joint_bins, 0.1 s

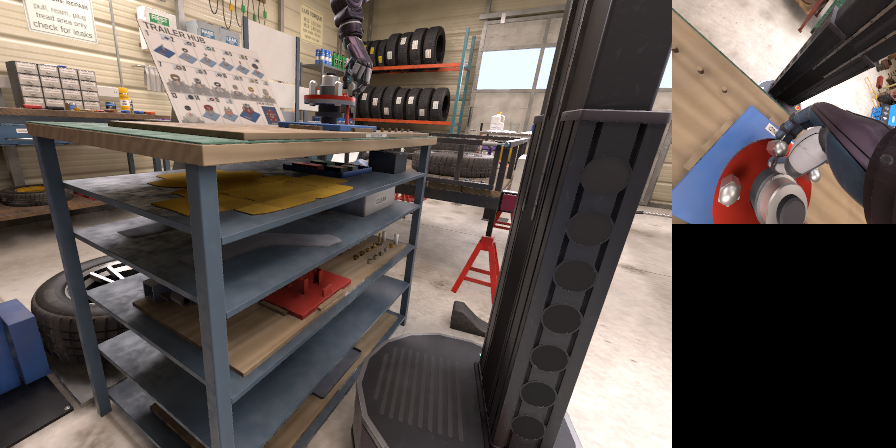R joints 78 44 -120 103 88 -59 -108, 383 -185 984, 36 -10 -93, -89 24 -38, 24, tips 12 21 105, 20 57 105, 6 56 105, -8 33 55, -18 33 49. Torso joints 893. Base. Camera 131 707 891, 28 -91 -30, -95 -31 5

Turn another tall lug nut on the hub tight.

131 125 124 131 120 122 98 64 128 130 127 128 128 128 128 128 128 128 128 128 128 128 128 128 128 128 128
